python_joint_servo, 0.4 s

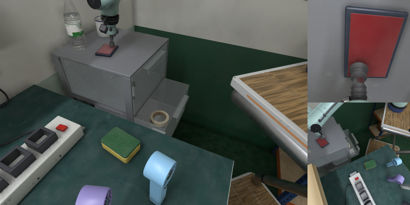R joints -47 77 10 38 -12 61 66, 815 497 901, 6 6 -100, 21 98 7, 40. Camera 39 593 1248, 70 -27 -67, -34 -94 3
arm.servo_j([-0.821, 1.345, 0.178, 0.660, -0.203, 1.066, 1.158])
arm.gripper.move(0.040)

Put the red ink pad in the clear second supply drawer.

arm.servo_j([-0.822, 1.362, 0.177, 0.656, -0.205, 1.052, 1.159])
